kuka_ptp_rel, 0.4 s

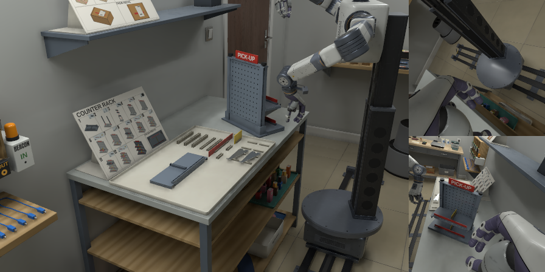R joints 94 91 -67 110 134 -81 -9, 378 -336 517, -21 35 -91, 73 68 9, 13, tips 15 33 124, 24 61 125, 7 61 125, -10 40 66, -22 39 59. L joints 88 76 -122 114 104 -59 -112, 339 330 136, 23 6 -97, 71 67 21, 42, tips 15 -18 125, 24 -75 125, 7 -75 126, -10 -40 66, -21 -39 59. Torso joints 828. Base. Camera 439 2042 791, 16 -90 -40, -99 -17 -2

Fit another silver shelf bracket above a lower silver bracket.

R: PTP_REL {A1 -0.08, A2 0.59, A3 -0.10, A4 -0.20, A5 0.39, A6 -0.19, A7 -0.74}
R: GRIP(13.7)
L: PTP_REL {A1 0.16, A2 0.01, A3 0.00, A4 0.67, A5 -0.51, A6 0.01, A7 0.88}
L: GRIP(42.7)
SET_base({forward 30.8, left 84.9, turn_left -10.18})
